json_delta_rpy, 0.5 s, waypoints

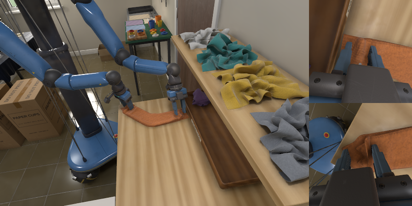R 387 210 20, -5 20 -98, 97 26 0, 46. L 637 396 36, 41 -15 -90, -33 -94 0, 36. Base. Camera 1118 -66 668, -64 41 -65, 59 80 -8

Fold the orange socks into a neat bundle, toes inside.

{"right": {"position": {"x": -1.5, "y": -0.3, "z": 0.0}}, "left": {"position": {"x": -37.6, "y": -1.7, "z": 28.8}, "rotation": {"roll": 1.5, "pitch": 3.0, "yaw": -7.0}, "grip": 0.41}}
